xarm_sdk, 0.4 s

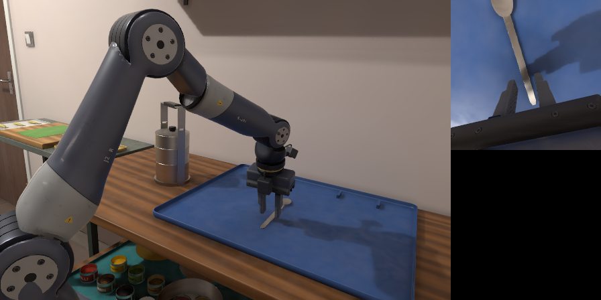R 561 -184 35, 21 0 -98, 2 -100 1, 31. Base. Camera -133 -445 401, 83 49 -28, 52 -85 5
arm.set_servo_cartesian([560.7, -183.6, 35.4, 179.7, -12.0, 1.3])
arm.set_gripper_position(237)
base.move(0.0, 0.0, 0.0)

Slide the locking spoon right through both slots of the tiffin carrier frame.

arm.set_servo_cartesian([603.4, -182.1, 49.1, 179.8, -6.5, 1.3])
base.move(0.1, -0.1, 0.0)
